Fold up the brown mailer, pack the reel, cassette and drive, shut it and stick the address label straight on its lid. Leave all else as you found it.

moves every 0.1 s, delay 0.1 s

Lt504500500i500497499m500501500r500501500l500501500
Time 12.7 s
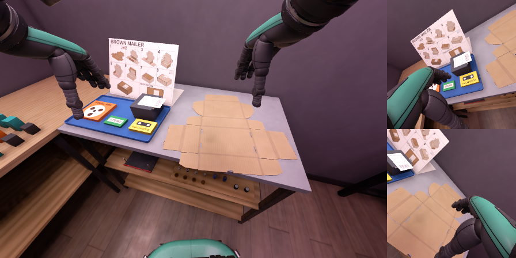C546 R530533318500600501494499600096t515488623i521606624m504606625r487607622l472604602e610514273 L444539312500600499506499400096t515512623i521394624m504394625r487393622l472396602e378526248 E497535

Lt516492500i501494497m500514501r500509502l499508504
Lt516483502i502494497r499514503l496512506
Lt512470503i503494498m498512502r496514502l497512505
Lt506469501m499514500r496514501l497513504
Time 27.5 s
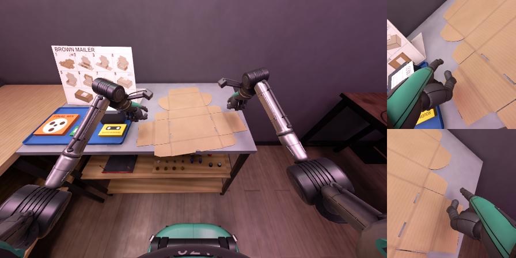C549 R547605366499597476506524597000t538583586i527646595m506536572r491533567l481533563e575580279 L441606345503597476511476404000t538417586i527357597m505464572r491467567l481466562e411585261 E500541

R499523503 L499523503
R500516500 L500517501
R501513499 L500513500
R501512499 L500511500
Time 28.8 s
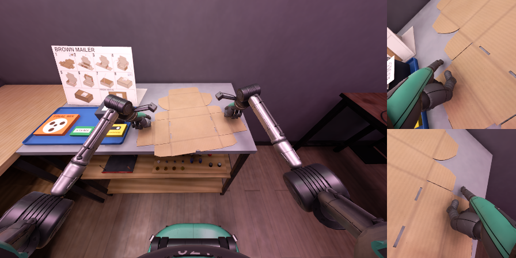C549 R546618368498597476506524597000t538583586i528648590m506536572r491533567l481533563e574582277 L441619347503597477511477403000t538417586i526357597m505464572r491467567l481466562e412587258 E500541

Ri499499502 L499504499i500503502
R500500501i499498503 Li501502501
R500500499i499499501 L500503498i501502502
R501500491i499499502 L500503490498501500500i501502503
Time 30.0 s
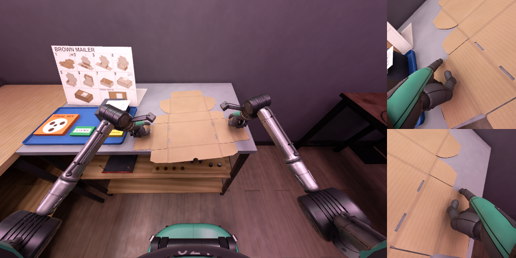C549 R549617350498597477507523597000t538583586i528643597m506536572r491533567l481533563e582590263 L442620335503597478510478403000t538417586i526354595m505464572r491467567l481466562e408590248 E500541

R504501471i498499501 L503503484i500498497
R503501471i497498502 L503504484i503496495
R504501471i497498503 L502503485i505497495
R503501470i497496505 L502502485i507497495
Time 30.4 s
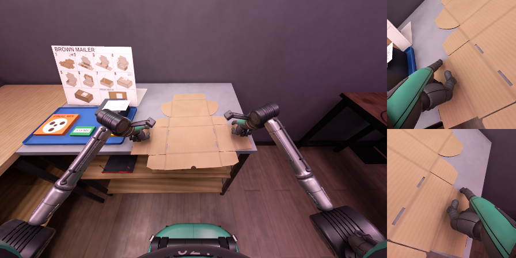C549 R551618338498597477507523597000t538583586i527644595m506536572r491533567l481533563e587592253 L443620329503597478510478403000t538417586i525354594m505464572r491467567l481466562e407590244 E500541

R503501472i499495506 L503501486i506497495
R502501482i501494507 L502500491i503497495
R501501493i504495506 Li499498497
Ri505495505 Li495502503
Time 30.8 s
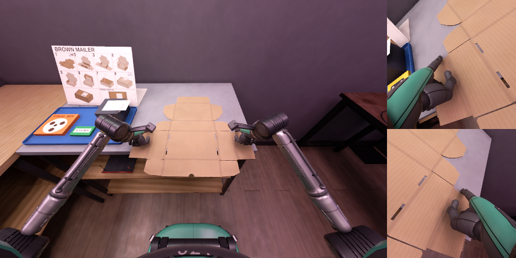C549 R552618328498597477507523597000t538583586i525643597m506536572r491533567l481533563e591593245 L444620324503597477510476403000t538417586i532350587m505464572r491467567l481466562e406591241 E500541

Ri505497503 L500500501i495504506
R501501500498498500500i505500499 L501498502i497506508
R508497502497492498500i504501498 L502490509500502500500i497509511
R517492505495486497500i501502497 L503483517500505500500i497509511
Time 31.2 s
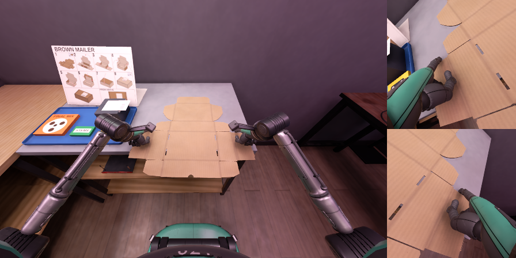C549 R553617327498597477506523597000t538583586i529643598m506536572r491533567l481533563e591593244 L444620324503597476510476403000t538417586i527352591m505464572r491467567l481466562e406591241 E500541

R522489508495482497500i496501498 L504483513501509500500i498507508
R523489509495481498500i496500500 L504488504503512500500i501500500
R521490509496481498500 L503494494505514500500i502497496
R519491510497481499500 L505498490505514500500i502496495
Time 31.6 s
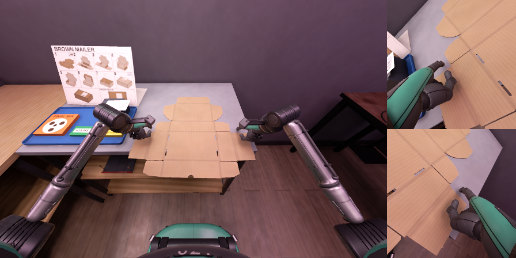C549 R561614329508595471485530594000t538583586i528644595m506536572r491533567l481533563e596589249 L446614329500597478499478403000t538417586i525361602m505464572r491467567l481466562e405589246 E500541

R518493512497481500500i499500501 L519503488505512500500
R518494514498481501500 L536505487505511499500
R516496516498481502500 L546506486504510498500
R514498516498481502500 L547505487504510498500
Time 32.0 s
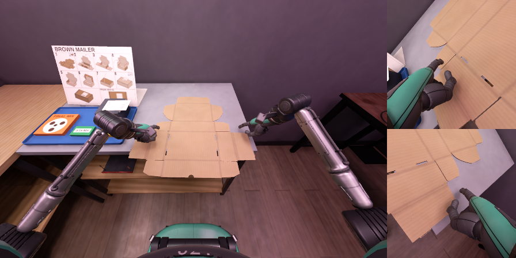C549 R569611334517594471461534586000t538583586i527644596m506536572r491533567l481533563e600584254 L453614325497599485481485403000t538417586i527357597m505464572r491467567l481466562e405590242 E500541

R511500519499481503500 L546505488505510498500
R508502522501481503500 L546504488505510498500
R505505526503482504500 L546505488504510498500
R503508530504482505500 L547505489504510498500
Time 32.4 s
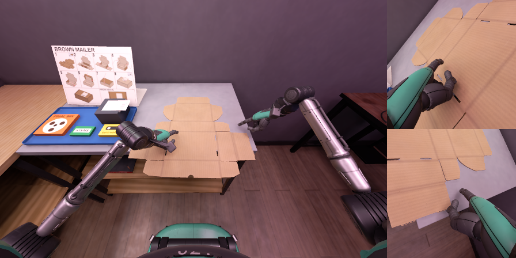C549 R573610342521594474438533571000t538583586i526644597m506536572r491533567l481533563e599580262 L473616320498600492467492406000t538417586i527357597m505464572r491467567l481466562e411593242 E500541

R500510534506483507500 L547505489505510498500
R498511536507484508500 L547505489505510498500
R495513537508484508500 L547505489504510498500
R494513536508485508500 L544506490504510498500
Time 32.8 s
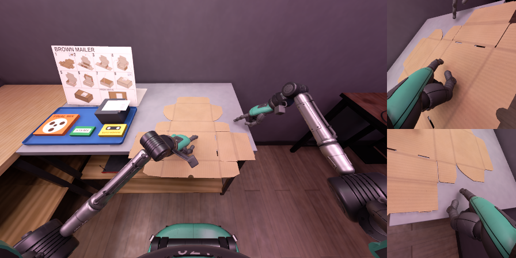C549 R574614356517597485420522555000t538583586i526644597m506536572r491533567l481533563e594576271 L492619316499600499454499411000t538417586i527357597m505464572r491467567l481466562e419597244 E500541

R496509523505491505500 L528511494504506498500
R499503509 L511517498504502499500
L500516500508500499500
R500499499501500500500 L499512500513500499500
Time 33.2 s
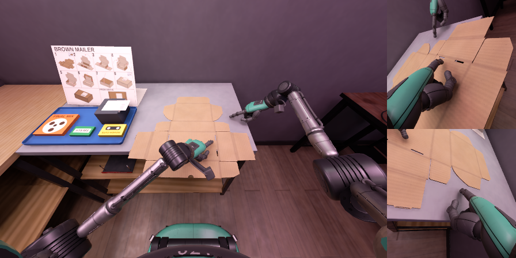C549 R572618366511599493411513545000t538583586i526644597m506536572r491533567l481533563e588572279 L505623314501600504446504416000t538417586i527357597m505464572r491467567l481466562e424599244 E500541

L499509500516500500500t499500499
R500500500 L499509501516500500500t498503501
L499508501516500500500t499506504i499502503
R497500501 L499508501515500500500t500508506i499504505m501501500
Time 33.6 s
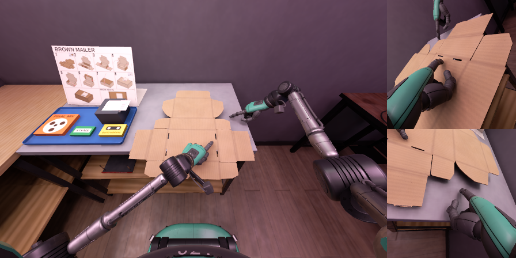C549 R572618367511599494411512545000t538583586i526644597m506536572r491533567l481533563e588573279 L505627315502596527446524419000t536417585i527357596m505464572r491467567l481466562e420599235 E500541

R484502507501498503500 L499506501510500501500t500508506
R471505514503496506500 Lt500507503
R465508515505496510500 Lt499503500
R468509511507497513500
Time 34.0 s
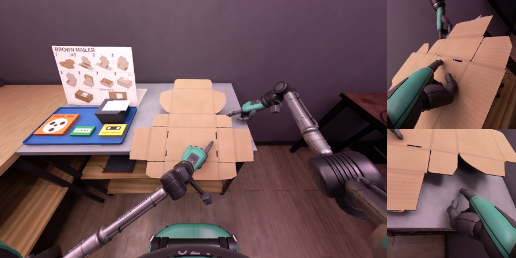C549 R565619369507600496410508542000t538583586i526644597m506536572r491533567l481533563e584572281 L505627316502592539446534423000t536423587i526358598m506465572r491467567l481466562e420599232 E500541

R475507505507498515500
R482504502507498516500
R485502501508498516500
R484503501508499517500
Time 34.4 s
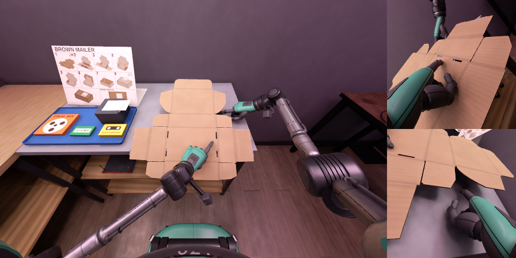C549 R554622372486599505409486539000t538583586i526644597m506536572r491533567l481533563e580575281 L505627316502592539446534423000t535423585i526358598m506465572r491467567l481466562e420599232 E500541

R483501501507499517500
R484501500506499515500 L498502501498499501500
R489500500504499510500 L498495499493499501500
L498487497487499501500
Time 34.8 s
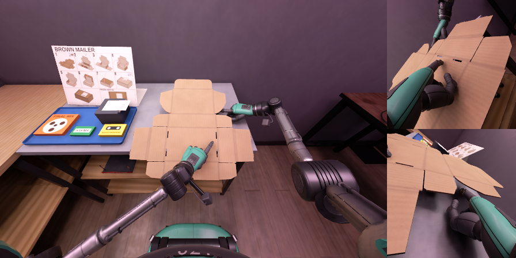C549 R546622373464592514414461534000t538583586i526644597m506536572r491533567l481533563e577579279 L505627316502592539446534423000t535423585i526358598m506465572r491467567l481466562e420599232 E500541

L501481501484497498500t501493497i501498497m499499500l499500500
Ri501501498 L505480508484494495500t501493497i501496495
Ri502503496 L508485517486491493500t501494498i501497496e522502523
Ri502503495 L509491522488490492500t501498500
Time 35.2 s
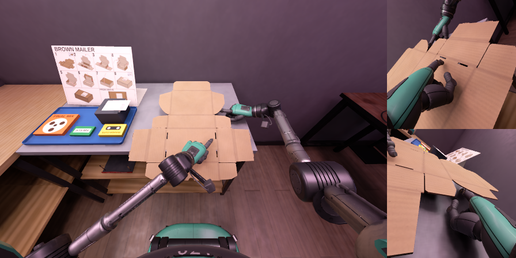C549 R545622373461591515416458533000t538583586i527644597m506536572r491533567l481533563e576579279 L505621316504598521450520415000t536419585i527357597m506464572r491467567l480466562e424600238 E500541

Ri501501497 L507501516489492495500t501499501i500500501
R500500500i499499500 L504508506490495499500
Ri498497504 L502512500491496501500
Ri497497505 L502513500491496501500t500500501i499503503
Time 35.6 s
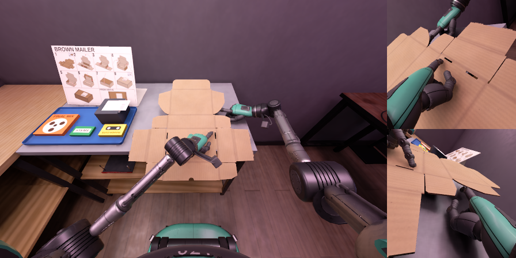C549 R545623373461591515416458534000t538583586i528645594m506536572r491533567l481533563e576579279 L508621321509599505461509408000t537417585i527355595m505464572r491467567l480466562e432600245 E500541

Ri497497505 L502515501490497502500
Ri498497504 L502516501490497502500i499505506e506498511
Ri501502499 Li498509510e502497510
Ri505507492 L500511499495499502500i498509510m500500502
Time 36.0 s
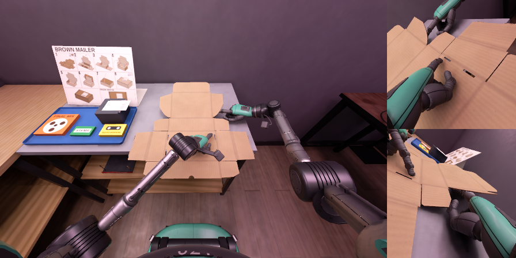C549 R545623373461591515416458534000t538583586i524638603m506536572r491533567l481533563e576579279 L510624322510599496466499406000t537417586i527355594m506465571r491467567l480466562e435600248 E500541

Ri507506493 L499511498m500499503
Ri508504495 Li497508509m500498505
Ri508503495 Li496509509m500497505
Ri506503495 Li496509510m500496505
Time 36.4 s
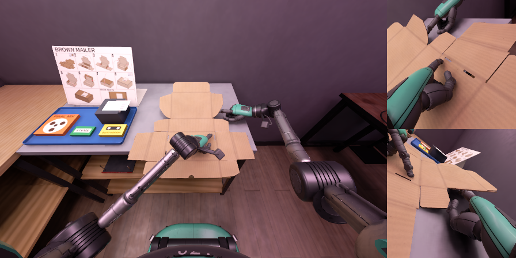C549 R545622373461591515416458534000t538583586i528640601m506536572r491533567l481533563e576579279 L510624322510599495467499406000t537417586i527356596m506465572r491467567l480466562e434600248 E500541

Ri503504495
Ri500507491 Lm499496503
Ri497509489 Li497507507m499497502
R498498500501498500500i495509489 Li498504505m499499501
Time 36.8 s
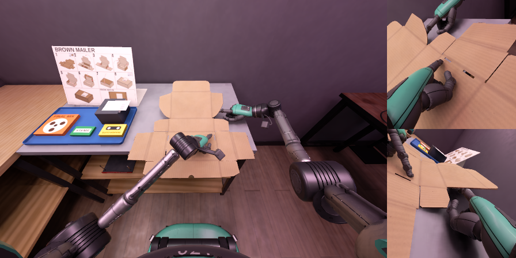C549 R545623373461591515416458534000t538583586i529642598m506536572r491533567l481533563e576579279 L510624322510599496467499406000t537417586i526356596m506463573r491467567l480466562e434600248 E500541

R494490496501492502500i494506493 Li499503503m499501500
R492483493501486502500i496503496 Li499502502m500503500
R495479493499483497500i502499500 Li500497495m501504499
R500479495498484491500i510500500 Lm502504498
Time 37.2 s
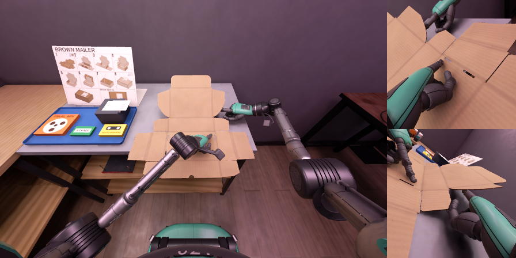C549 R543618371458590511413456523000t538583586i519647592m506536572r491533567l481533563e576575283 L510624322510599496466499406000t537417586i526356596m505464573r491467567l480466562e434600248 E500541

R503478496498485487500i510500500 Li501496495m502503496
R503479495498487485500i510497503 Li502496495m502500496
R503479493499488484500i510496504 Li502497495m501497497
R503479490499489484500i509495504 Lm499495501
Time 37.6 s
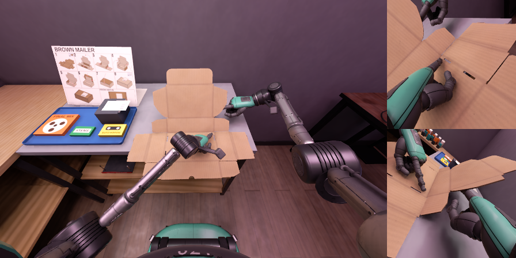C549 R544611368471596502405471508000t538583586i527645595m506536572r491533567l481533563e576569287 L510624322509599495466498406000t537417586i527352591m507467570r491467567l480466562e435600249 E500541

R502482483499492483500i505497503 Li499504505m498495502
R501485477500496482500i500499501 L498511498497500501500i499505507m497496504
R500489472500499481500i496503497 Lm497497506
R499493472500500481500i493506494 Li499505506m498499508
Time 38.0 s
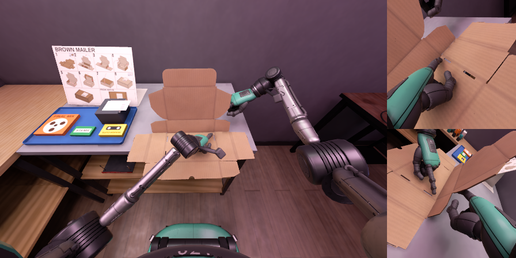C549 R547603362495600500400495498000t538583586i530640600m506536572r491533567l481533563e579570286 L510624322509599494466497406000t537417586i528353593m505463568r491467567l480466562e435600249 E500541

R497499473499501481500i494506493 Li497508509m500499508
R495503475499502481500i498506492 Li496509510m502498508
R495501478500503481500i506503495 Li496509510m503498508
R496499480499503481500i511503496e509497498
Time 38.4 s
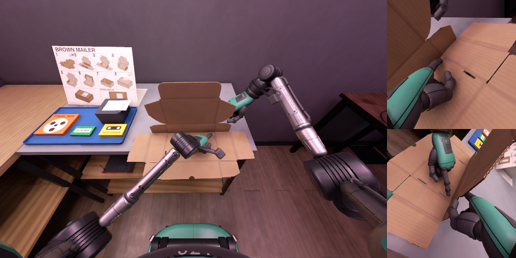C549 R547601351522598500403522501000t538583586i519646594m506536572r491533567l481533563e584574280 L510624322509599495467498406000t537417586i527355595m504465573r491467567l480466562e435600249 E500541

R496500481499503481500i511503496e510491502 Li498510510m502497504
R495502483498502482500i511503495e508490503 Li500510510m501496500
R496502489499501489500i511502496e504493503 Li502510510m500496499
R499501499499500497500i510500498e502495503 Li504509510m499497498
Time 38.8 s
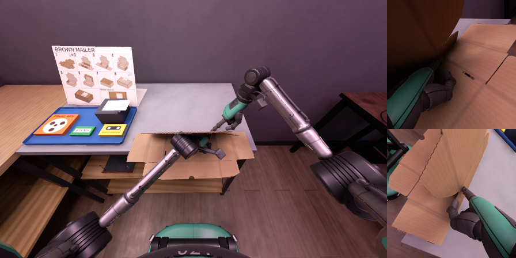C549 R546600342549587497413549506000t538583586i526649589m506536572r491533567l481533563e588571280 L510624322509599495466499406000t537417586i525356596m507464574r491467567l480466562e435600249 E500541

R504498516499498506500i510498501e501492506 Li505509509m497499497
R509496532500498512500i509498502e497488510 Li506509509m497501498
R515503542501498514500i505499500 Li505510509m497503499
R519512544501497512500i496502498 Li503510510m499504500
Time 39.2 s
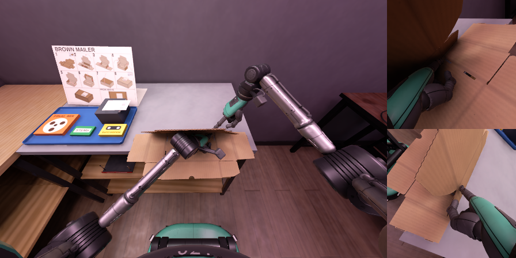C549 R548600347542591497410542506000t538583586i534647591m506536572r491533567l481533563e588569282 L510624322510599496467499406000t537417586i528356596m504462571r491467567l480466562e435600249 E500541

R523518542500496506500i490502498 Li500509509m502504500
R526518536501495501500i490502498 L498508495496501504500i498507508m503504501
R529520519501496497500i494499502 L495497494497502509500i496507508m503502501
R529520503501498495500i500497504 L491485493499504512500i495507508m503499501
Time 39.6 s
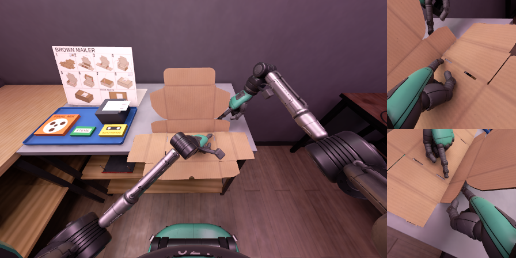C549 R556606363533594498406533502000t538583586i526649590m506536572r491533567l481533563e582563288 L510624322509599496467499406000t537417586i529356596m505467572r491467567l480466562e435600248 E500541

R519513497i502497504 L487482496500511509500i494508509m501496500
Ri502498503 L483487501500517504500i496503503m499497499
Ri501497503 L480494505499520501500i501496496
L480498506499520500500i503494494
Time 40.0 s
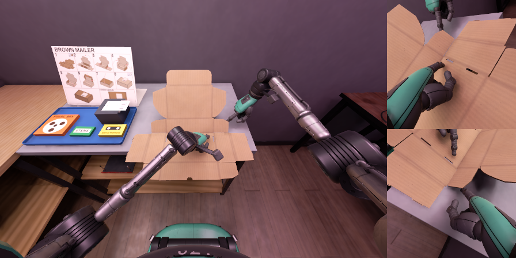C549 R563611364537593499407537501000t538583586i526646594m506536572r491533567l481533563e584564287 L504619320497600496455495411000t537417586i523363604m507464572r491467567l480466562e431598252 E500541

L481500506500520500500i504495494
L482499507500520500500
L484500508500520500500i501497496
L484500510500520499500i501496495
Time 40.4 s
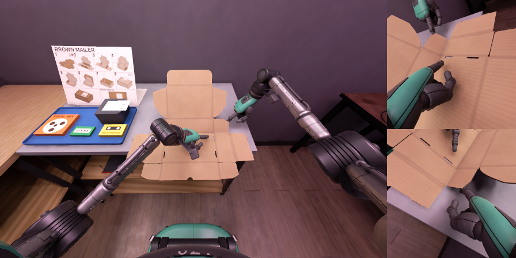C549 R563611364537593499407537501000t538583586i527643597m506536572r491533567l481533563e584564287 L495618323496600497429495430000t537417586i526359600m506464572r491467567l480466562e420593255 E500541

R500500500 L485500510500520499500
L486500511500520499500i500497496
L487501512500520500500i500498497
L488501512500520499500
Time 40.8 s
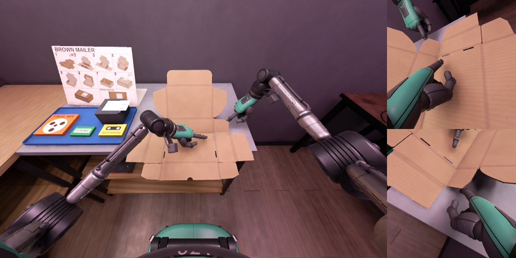C549 R563611364537593499407537501000t538583586i527643597m506536572r491533567l481533563e584564287 L490618327496600498413496450000t537417586i527355596m506464572r491467567l480466562e416590258 E500541

L489501513501520499500
L490501513501520499500i500498497
L492500514500520499500
L494502513500519499500
